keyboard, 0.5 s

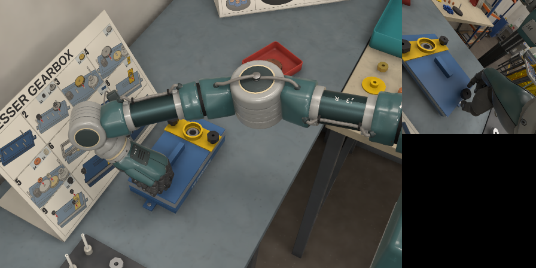R -103 972 610, 0 100 -2, 99 -1 -15, 22, tips 15 21 124, 15 73 125, 6 43 74, -10 40 66, -22 39 60. Base. Camera 1043, 0 79 61, 100 0 0

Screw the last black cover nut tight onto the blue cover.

> q1 x2 thumb 0 2 1 index 0 -3 0
